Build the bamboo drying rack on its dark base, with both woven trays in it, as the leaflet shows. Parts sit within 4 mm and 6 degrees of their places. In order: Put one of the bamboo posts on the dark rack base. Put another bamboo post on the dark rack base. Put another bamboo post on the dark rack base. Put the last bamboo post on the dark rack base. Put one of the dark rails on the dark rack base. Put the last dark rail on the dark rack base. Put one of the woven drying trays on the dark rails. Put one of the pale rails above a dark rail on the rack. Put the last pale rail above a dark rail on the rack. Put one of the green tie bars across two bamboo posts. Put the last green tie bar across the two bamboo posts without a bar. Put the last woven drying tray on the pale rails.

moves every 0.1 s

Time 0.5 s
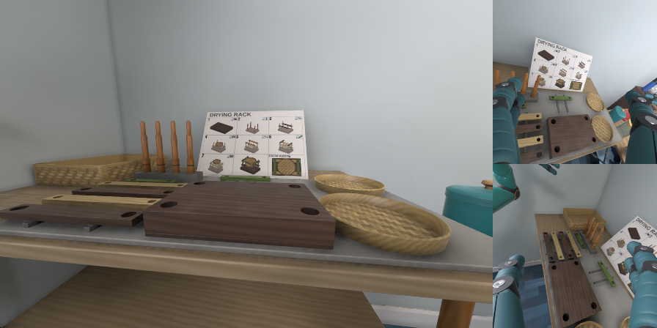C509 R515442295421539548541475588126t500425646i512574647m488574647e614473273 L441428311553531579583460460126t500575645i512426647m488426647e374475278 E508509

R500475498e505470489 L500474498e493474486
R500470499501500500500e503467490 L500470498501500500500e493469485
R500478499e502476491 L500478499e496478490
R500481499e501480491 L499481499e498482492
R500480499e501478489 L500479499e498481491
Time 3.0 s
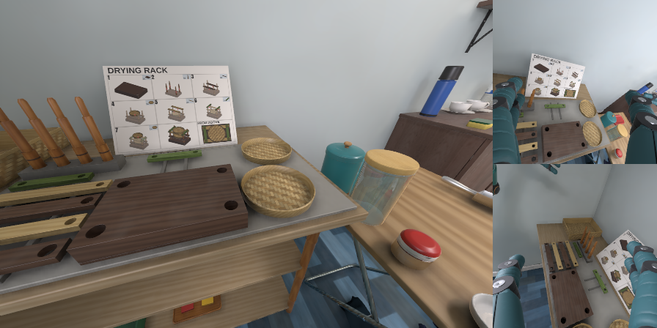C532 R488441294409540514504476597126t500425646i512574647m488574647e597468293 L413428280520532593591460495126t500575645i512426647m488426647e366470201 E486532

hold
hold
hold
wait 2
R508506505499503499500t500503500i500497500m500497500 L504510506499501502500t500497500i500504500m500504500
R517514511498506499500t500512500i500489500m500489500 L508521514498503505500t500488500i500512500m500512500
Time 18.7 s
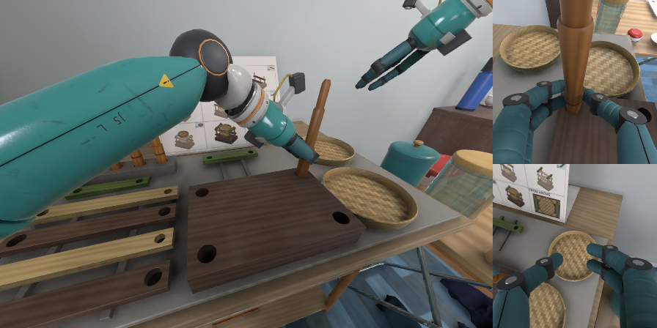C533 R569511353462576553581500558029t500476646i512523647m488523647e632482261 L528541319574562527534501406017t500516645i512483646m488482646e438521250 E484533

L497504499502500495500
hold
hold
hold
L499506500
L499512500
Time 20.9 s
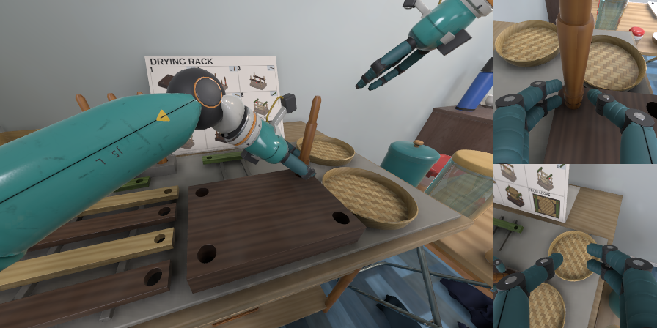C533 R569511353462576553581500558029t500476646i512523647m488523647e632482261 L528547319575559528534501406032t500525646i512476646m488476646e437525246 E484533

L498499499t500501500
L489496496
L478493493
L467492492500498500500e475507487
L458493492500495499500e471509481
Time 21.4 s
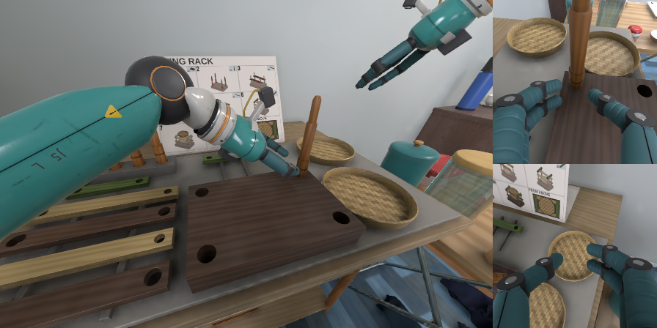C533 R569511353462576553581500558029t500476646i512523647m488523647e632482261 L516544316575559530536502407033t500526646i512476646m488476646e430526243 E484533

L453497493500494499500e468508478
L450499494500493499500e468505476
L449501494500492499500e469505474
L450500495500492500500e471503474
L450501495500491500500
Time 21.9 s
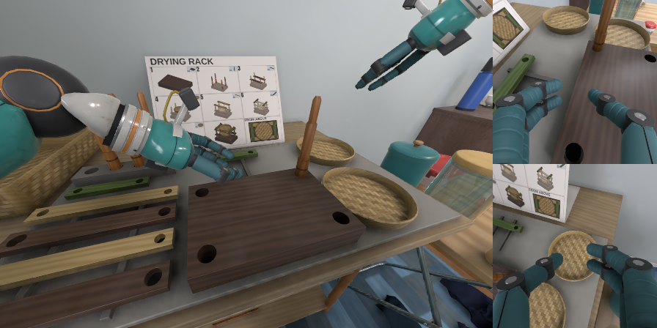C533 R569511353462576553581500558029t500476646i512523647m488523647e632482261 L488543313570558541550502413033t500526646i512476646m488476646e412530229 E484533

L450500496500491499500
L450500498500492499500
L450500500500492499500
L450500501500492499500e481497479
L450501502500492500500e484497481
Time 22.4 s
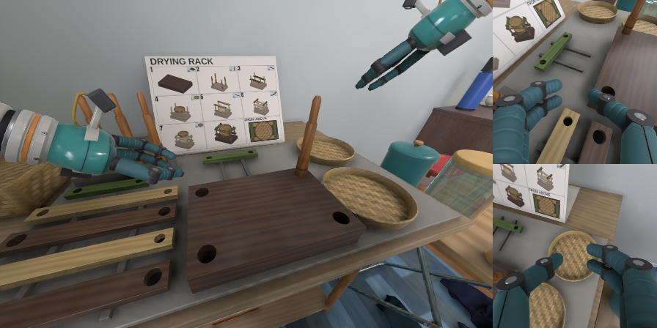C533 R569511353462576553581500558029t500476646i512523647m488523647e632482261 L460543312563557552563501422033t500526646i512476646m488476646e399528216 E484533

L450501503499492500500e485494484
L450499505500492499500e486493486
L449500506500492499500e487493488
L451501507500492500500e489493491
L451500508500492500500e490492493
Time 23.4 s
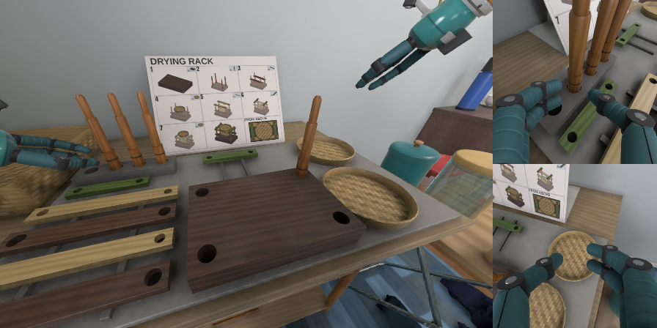C533 R569510353462576553581500558029t500476646i512523647m488523647e632482261 L414545322549556566581499441033t500526646i512476646m488476646e389522210 E484533

L504506511500499500500
hold
hold
hold
L506501504500499501500
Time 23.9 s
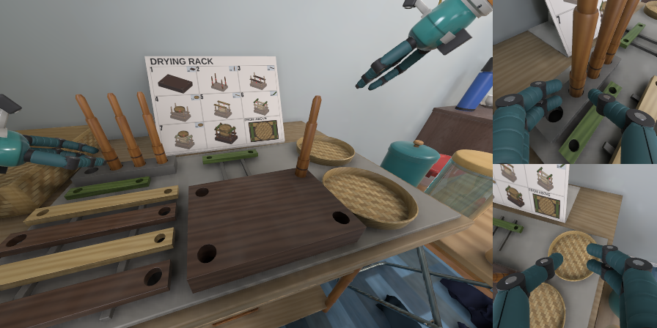C533 R569510353462576553581500558029t500476646i512523647m488523647e632482261 L415546325548557567581499442033t500526646i512476646m488476646e390522213 E484533

L511502509
L512502511
L508503510
L504502506
hold
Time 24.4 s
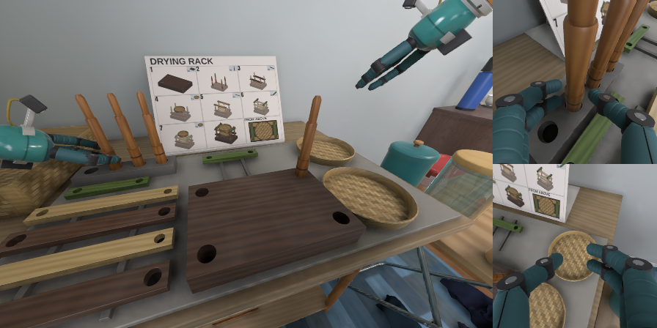C533 R569510353462576553581500558029t500476646i512523647m488523647e632482261 L419547330547557567582500442033t500526646i512476646m488476646e393522217 E484533

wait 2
Lt500494499i500505500m500504500
hold
Lt500495500m500504500
Lt500496500i500505500m500504500
Lt500496500i500505500m500504500
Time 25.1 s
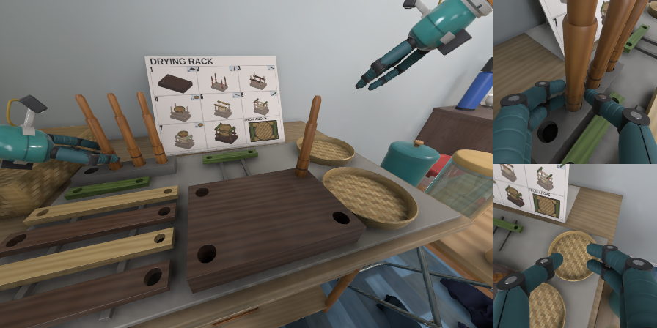C533 R569510353462576553581500558029t500476646i512523647m488523647e632482261 L419547330547557567582500442021t500519645i512481647m488481646e393522217 E484533

Lt500495500i500505500m500504500
Lt500501500i500499500m500501500
Lt500494498i500505498m500503499
L500494500t500488495i500510496m500508497
L500482500t500483493i500513495m500511496
L498472497m500511496
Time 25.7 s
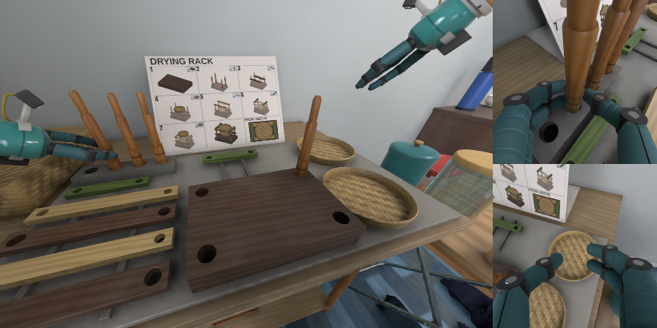C533 R569510353462576553581500558029t500476646i512523647m488523647e632482261 L419544330547557567582500442017t500517645i512483646m488482646e392521217 E484533

L493469489m500512496
L502473484499502501500i500513496
L523484481499505502500e496499494
L540494482498508503500e503504498
L548498485498509503500
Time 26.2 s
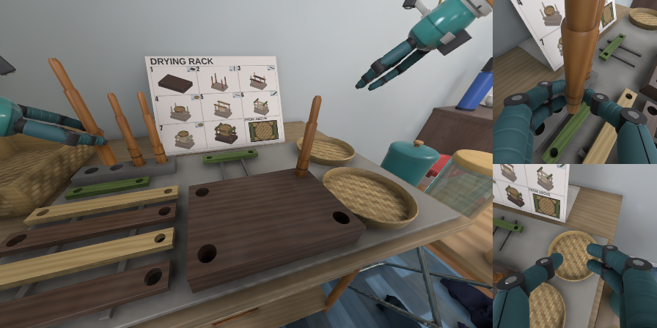C533 R569511353462576553581500558029t500476646i512523647m488523647e632482261 L427533321550560563578501437017t500517645i512483646m488483646e388518214 E484533

L549497487498508503500
L549500486498508503500
L549499486498509503500
L549498487498509503500
L549498487498509503500e514504518
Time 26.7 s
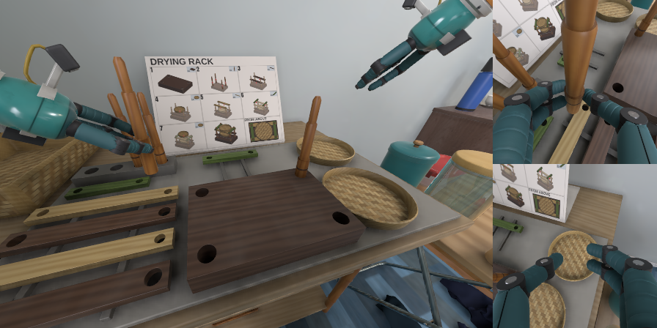C533 R569511353462576553581500558029t500476646i512523647m488523647e632482261 L455532313556565552566503425017t500517645i512483646m488483646e392520220 E484533

L550498487498509503500e517505520
L550499486497509503500e518503522
L549498486497508503500
L549498487498508503500
L549498487498509503500
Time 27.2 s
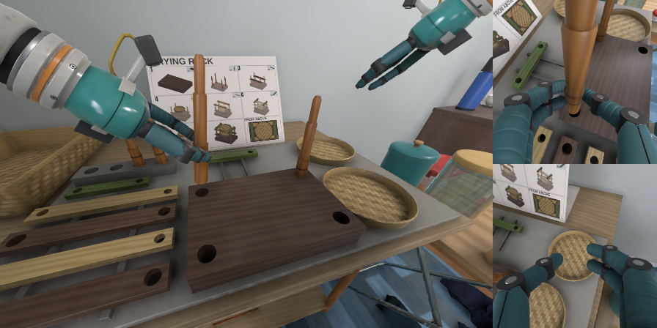C533 R569510353462576553581500558029t500476646i512523647m488523647e632482261 L480532306559570541554503416017t500517645i512483646m488483646e403521232 E484533

L550498486498509503500
L550499486498508503500e530500523
L550499487498508503500e533500523
L550498487498509503500e534496523
L550499486498509503500e535494522
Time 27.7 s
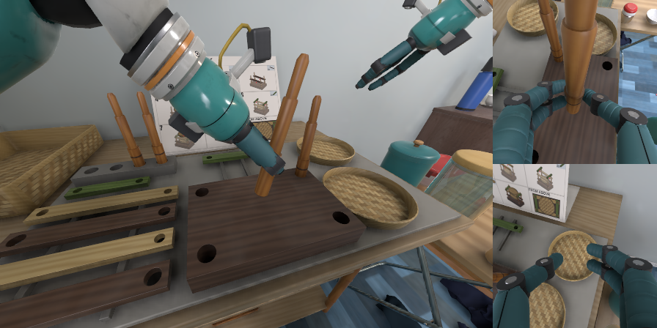C533 R569510353462576553581500558029t500476646i512523647m488523647e632482261 L510531297560575527538502408017t500517645i512483646m488483646e419519245 E484533

L550498486498508503500e536493520
L548500486498508503500e537493518
L548500488498508503500e538492516
L540504492498506502500
L529508497
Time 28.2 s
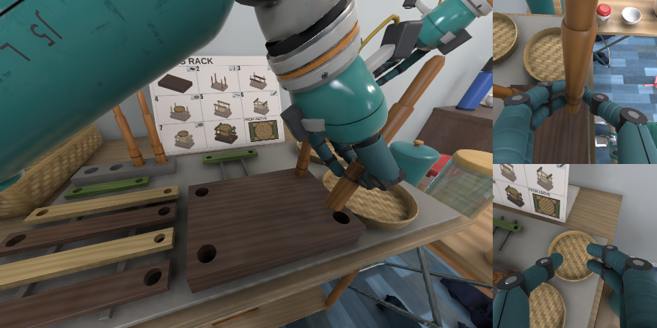C533 R569510353462576553581500558029t500476646i512523647m488523647e632482261 L536532291559580515524500403017t500517645i512483646m488483646e440515255 E484533

L516509500500501500500
hold
hold
hold
L500500500
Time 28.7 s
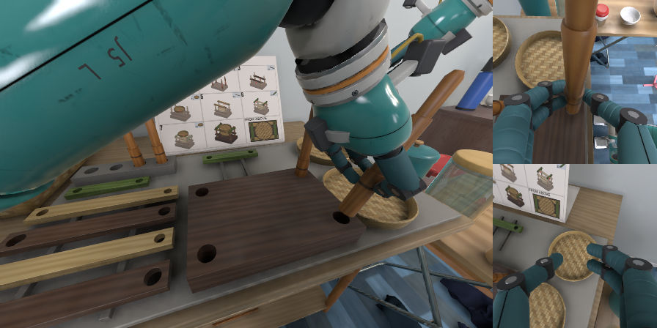C533 R569510353462576553581500558029t500476646i512523647m488523647e632482261 L540534291559580514523500403017t500517645i512483646m488483646e443515255 E484533

L500503501500500501500
L499507502499500503500
L498509502499500503500
L499507501
L501505500
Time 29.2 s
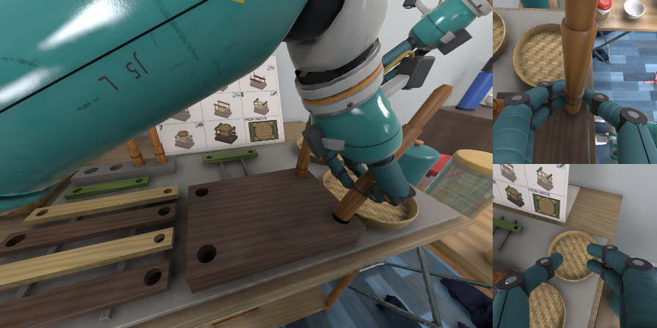C533 R569510353462576553581500558029t500476646i512523647m488523647e632482261 L540537291556582514523500403017t500517645i512483646m488483646e443515255 E484533

L503503500
L501502500500500497500
L495502499502500490500
L491503498503500486500
L489504498504500485500e479526473
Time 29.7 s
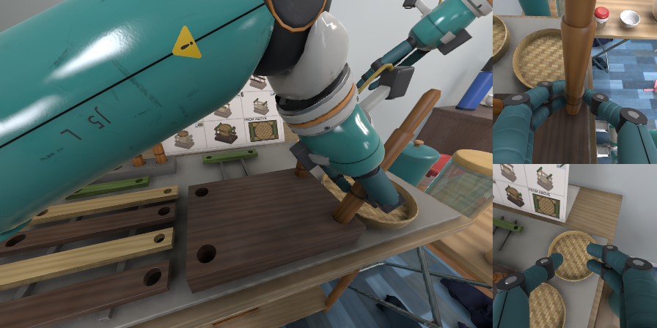C533 R569510353462576553581500558029t500476646i512523647m488523647e632482261 L539539291566574516523500403017t500517645i512483647m488483646e438520250 E484533

L491505498504500485500
L493507498503500488500
L495506499501500493500
L497502500500500497500
hold
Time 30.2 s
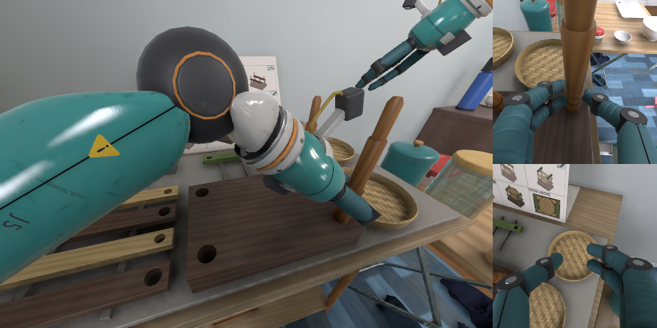C533 R569511353462576553581500558029t500476646i512523647m488523647e632482261 L536541290578560519524500403017t500517645i512483647m488483646e431529240 E484533

hold
L500506500
L500512500
L500513499
L500511499
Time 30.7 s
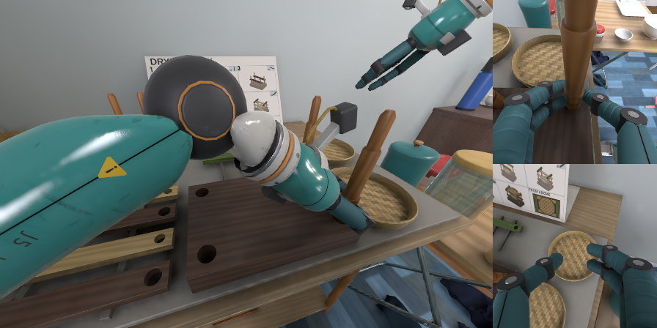C533 R569511353462576553581500558029t500476646i512523647m488523647e632482261 L536545290578560518524499403017t500517645i512483647m488483646e431530239 E484533

L500506500
hold
hold
L500501500t500489496i500510497m500509497
Lt500496499i500503499m500503499
Lt500501500i500499500m500499500
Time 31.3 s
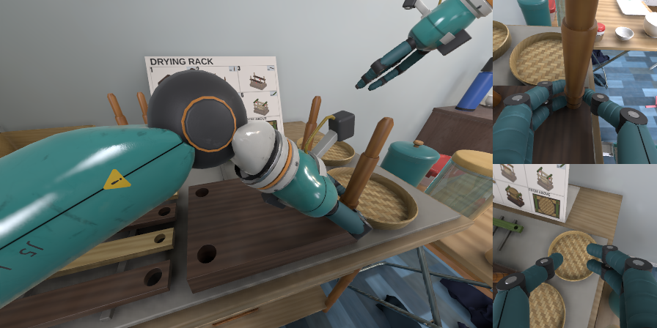C533 R569511353462576553581500558029t500476646i512523647m488523647e632482261 L536546290578560519524499403017t500517645i512483647m488483646e431531238 E484533

Lt500502500i500498500m500498500
Lt500503500i500497500m500497500
Lt500504500i500496500m500496500
Lt500505500i500494500m500495500
Lt500504500i500496500
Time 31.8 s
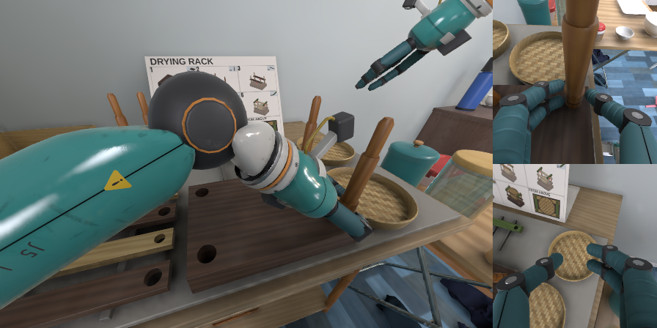C533 R569511353462576553581500558029t500476646i512523647m488523647e632482261 L535547290578560518524499403026t500522645i512479647m488479646e431531238 E484533

Lt500503500
hold
L498499500
L489496498
L478493496
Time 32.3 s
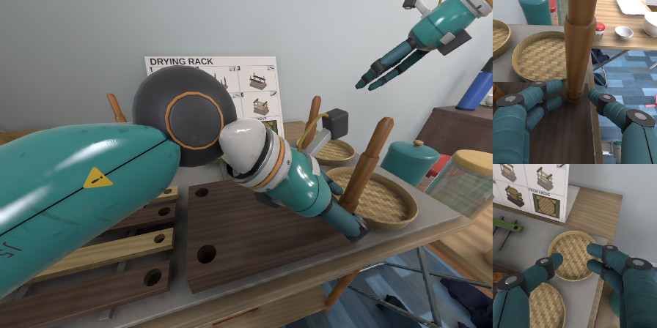C533 R569511353462576553581500558029t500476646i512523647m488523647e632482261 L534546290578560518524499403033t500525645i512476647m488476646e429531238 E484533

L465492499500498500500
L457494504500495499500e470501485
L454497510500493499500e471501482
L453499514500491500500e472499482
L453499516501491500500
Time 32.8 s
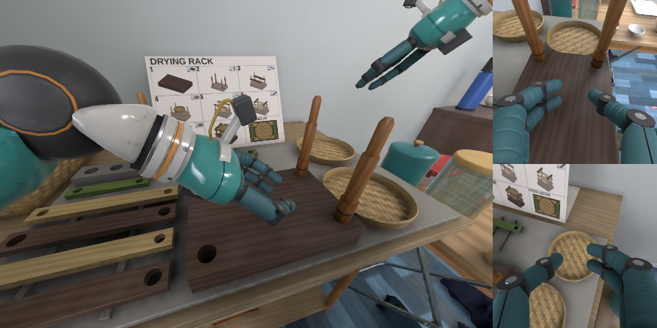C533 R569510353462576553581500558029t500476646i512523647m488523647e632482261 L508543294575560528535500406033t500525645i512476647m488476646e414530230 E484533

L452501516500491499500
L452500516500490499500
L452500516501490500500
L452501515500490500500
L452501516500491499500e483495484
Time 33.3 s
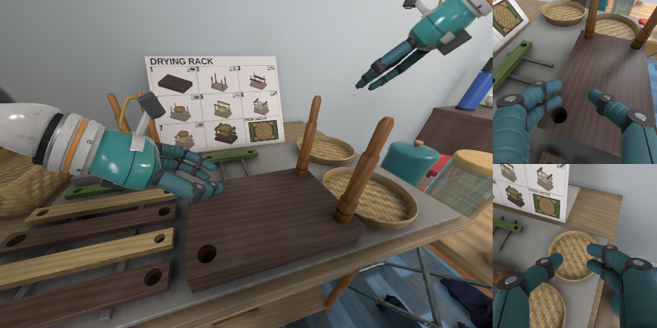C533 R569510353462576553581500558029t500476646i512523647m488523647e632482261 L481543303569559542552500415033t500525645i512476647m488476646e400527221 E484533

L452500516500491499500
L453500516500490500500
L453500515500490500500
L452501515501490499500
L453501516501490499500
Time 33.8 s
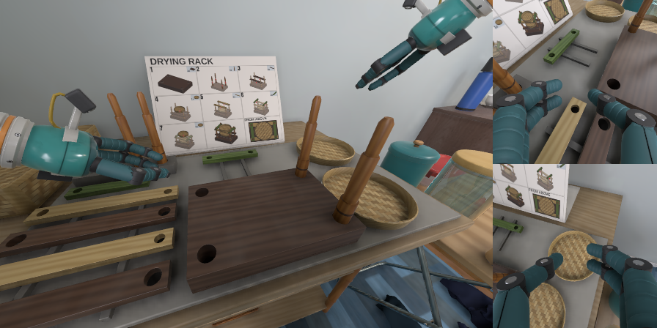C533 R569510353462576553581500558029t500476646i512523647m488523647e632482261 L454543312561557555567499426033t500525645i512476647m488476646e392523213 E484533

L453501516500491500500
L453500516500491500500e493495495
L454500516500490499500e495497496
L457503518500490499500e497496500
L465504521501492500500e500496506
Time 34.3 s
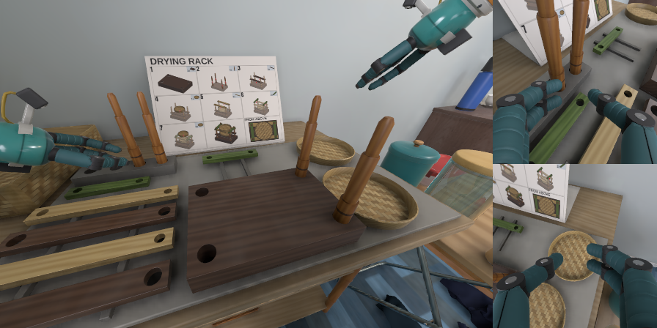C533 R569510353462576553581500558029t500476646i512523647m488523647e632482261 L429544322551557565579499439033t500525645i512476647m488476646e388520211 E484533

L483506521500495500500e505499512
L500509518
L505505511500499501500
hold
hold
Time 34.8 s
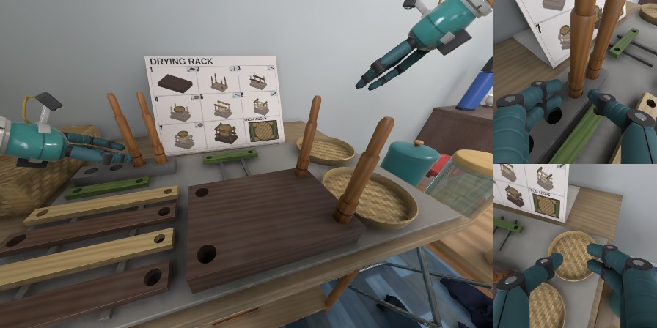C533 R569510353462576553581500558029t500476646i512523647m488523647e632482261 L428546329549557566581499441033t500525645i512476647m488476646e390520217 E484533

hold
L504502505500499500500
L509503510
L510503511
L508503509
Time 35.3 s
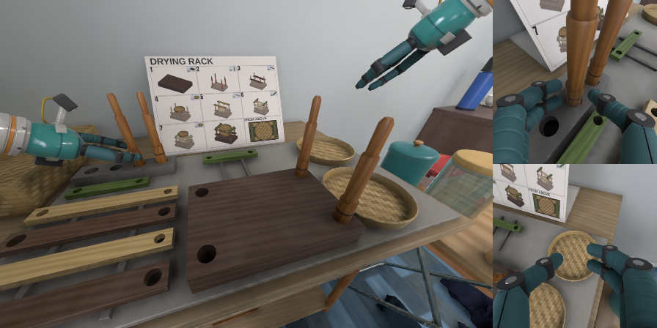C533 R569511353462576553581500558029t500476646i512523647m488523647e632482261 L431547332548557567581499442033t500525645i512476647m488476646e393520219 E484533

L504502506
hold
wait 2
Lt500495500i500506500m500504500
hold
Lt500495500i500506500m500504500
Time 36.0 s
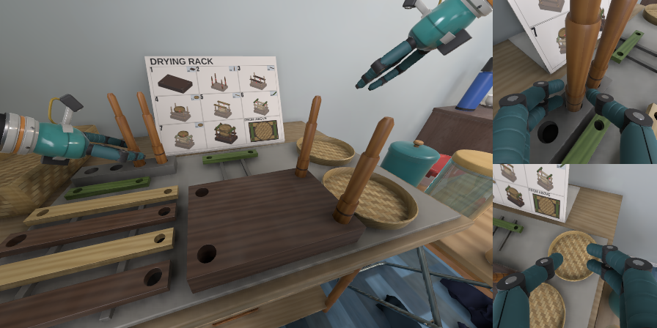C533 R569510353462576553581500558029t500476646i512523647m488523647e632482261 L431548333548557567581499442028t500523645i512478647m488477646e394520221 E484533

Lt500495500i500506500m500504500
Lt500495500i500506500m500504500
Lt500501500i500501500m500504501
Lt500501499m500504500
Lt500495498i500505498m500501499
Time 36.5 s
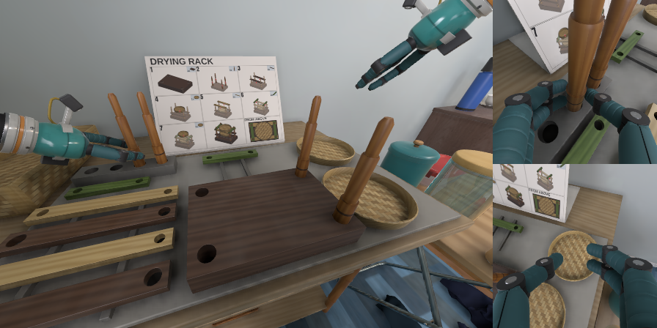C533 R569511353462576553581500558029t500476646i512523647m488523647e632482261 L431548333548557567581499442021t500521645i512483647m488483647e394520221 E484533

L500494500t500488496i500509497m500505498
L500482500t500483494i500513495m500509496
L498472497t500483494i500514495m500511496
L493469490m500512496
L500474483499502502500i500515495
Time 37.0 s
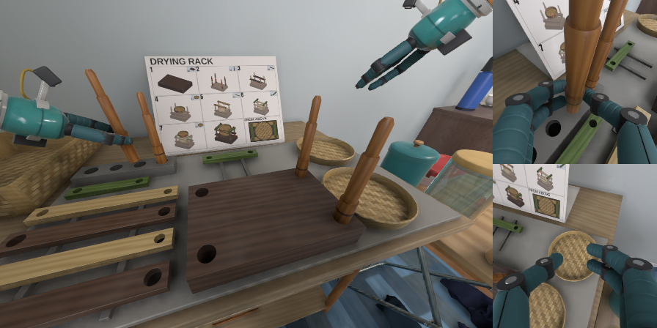C533 R569510353462576553581500558029t500476646i512523647m488523647e632482261 L430536330548557567581499442017t500517645i512484647m488483646e389516220 E484533

L519483478497506504500
L535491477496510505500e499497502
L542495478495511506500
L545497480494511506500
L546497480494511506500
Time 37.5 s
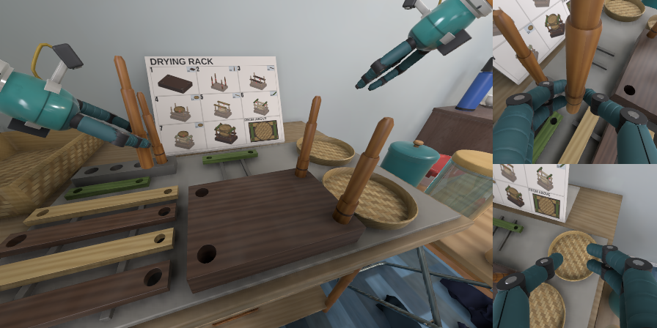C533 R569511353462576553581500558029t500476646i512523647m488523647e632482261 L451532318552568552569501428017t500517645i512484647m488483646e388513222 E484533

L546497480495512506500
L546497480495512506500
L545498481494511506500
L544499483494510506500
L538503489496508505500e520501522
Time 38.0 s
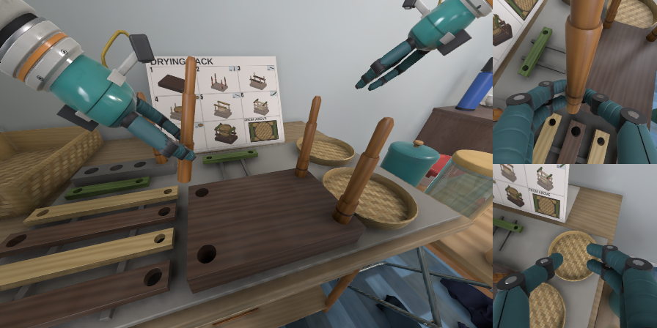C533 R569511353462576553581500558029t500476646i512523647m488523647e632482261 L476532307553578533553501415017t500517645i512484647m488483646e395510235 E484533

L527508497498505502500
L515508501499502500500
L506504501
hold
hold
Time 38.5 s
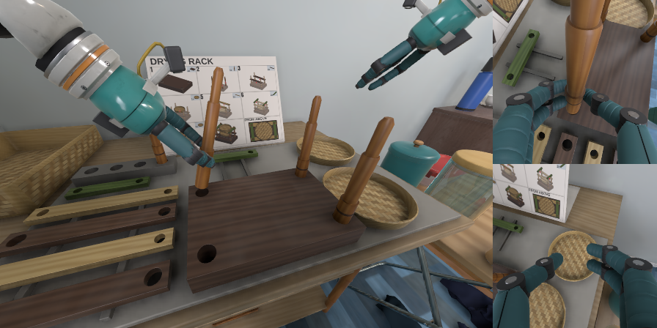C533 R569510353462576553581500558029t500476646i512523647m488523647e632482261 L481534307553579531550500414017t500517645i512484647m488483646e401512239 E484533

L499504501498500502500
L499509501496500503500
L500508500497500502500
L500506500
L501504501
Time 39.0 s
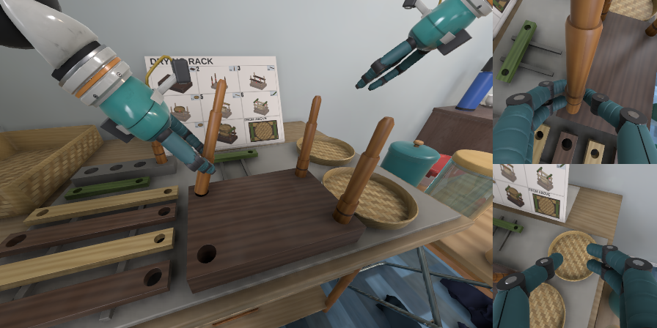C533 R569511353462576553581500558029t500476646i512523647m488523647e632482261 L481538307550582528550498414017t500517645i512484647m488483646e402511240 E484533

L502503501500500499500
L499502499503500494500
L494502497506500489500
L491504495508500486500
L491505495508500486500
